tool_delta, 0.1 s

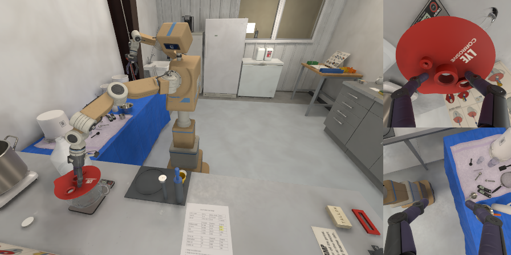R -534 379 1448, -17 92 -35, -89 0 45, 75, tips 0 -46 146, 0 45 147. L -557 628 503, -26 94 -21, 65 0 -76, 73, tips 0 44 146, 0 -46 146. Base. Camera 807, -1 56 83, 100 1 0

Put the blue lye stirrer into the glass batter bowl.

R500500500500500500499t500500500i500500500 L500500499500500500498t500500500i500502500 B500500500
